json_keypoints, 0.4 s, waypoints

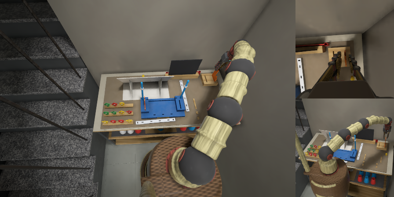R 729 -537 172, 20 -2 -98, -11 -99 0, 24. Base. Camera 46 175 1036, 47 -6 -88, -14 -99 0
{"arm": {"points": [705.0, -534.5, 290.0, 731.6, -515.3, 172.4, 726.7, -559.0, 172.4]}, "base": [0.0, 0.0, 0.000]}

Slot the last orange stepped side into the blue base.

{"arm": {"points": [705.2, -535.1, 262.8, 730.4, -527.7, 145.3, 728.2, -547.6, 145.2]}}
